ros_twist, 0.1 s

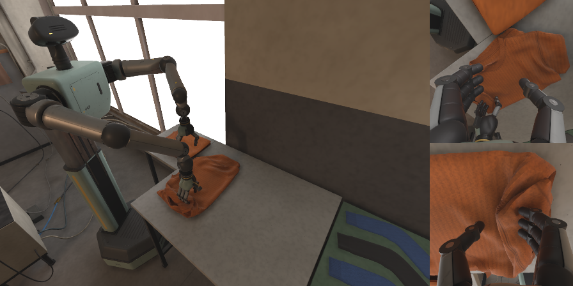R 610 -124 45, -1 1 -100, -45 -89 0, 61, tips 0 -40 145, 23 38 146, 0 38 146, -23 38 146. L 550 111 207, 1 0 -100, 92 40 1, 65, tips 0 42 145, 23 -41 147, 0 -41 147, -23 -41 147. Base. Camera 901 -808 924, -16 79 -59, 98 17 -4

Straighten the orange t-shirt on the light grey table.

right_twist: {linear: {x: 0.002, y: -0.003, z: -0.022}, angular: {x: 0.00, y: 0.00, z: 0.00}}
right_gripper: {position: 0.059}
right_thumb: {thumb_x: 0.000, thumb_y: 0.021, thumb_z: 0.000}
right_index: {index_x: 0.000, index_y: -0.017, index_z: -0.001}
right_middle: {middle_x: 0.000, middle_y: -0.017, middle_z: -0.001}
right_ring: {ring_x: 0.000, ring_y: -0.017, ring_z: -0.001}
left_twist: {linear: {x: 0.000, y: 0.000, z: 0.000}, angular: {x: 0.00, y: 0.00, z: 0.00}}
left_gripper: {position: 0.065}
left_thumb: {thumb_x: 0.000, thumb_y: 0.000, thumb_z: 0.000}
left_index: {index_x: 0.000, index_y: 0.000, index_z: 0.000}
left_middle: {middle_x: 0.000, middle_y: 0.000, middle_z: 0.000}
left_ring: {ring_x: 0.000, ring_y: 0.000, ring_z: 0.000}
cmd_vel: {linear: {x: 0.000, y: 0.000}, angular: {z: 0.00}}
